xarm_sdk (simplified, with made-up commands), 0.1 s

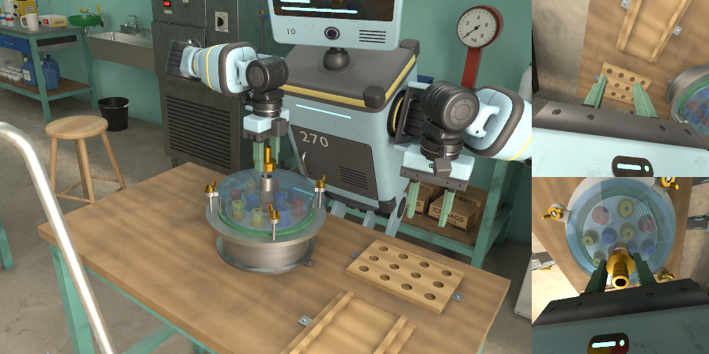R 418 9 1079, 0 1 -100, -100 1 0, 44. L 440 399 1093, 0 -1 -100, 14 -99 1, 46. Base. Camera 1208 618 1522, -71 -55 -43, -62 79 1
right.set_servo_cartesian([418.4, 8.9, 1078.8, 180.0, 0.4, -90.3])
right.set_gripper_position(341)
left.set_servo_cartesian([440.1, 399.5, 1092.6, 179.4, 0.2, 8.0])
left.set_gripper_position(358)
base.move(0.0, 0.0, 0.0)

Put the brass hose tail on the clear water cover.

right.set_servo_cartesian([417.8, 8.1, 1065.8, 179.9, 0.4, -90.5])
right.set_gripper_position(236)
left.set_servo_cartesian([440.2, 399.4, 1092.5, 179.4, 0.2, 8.1])
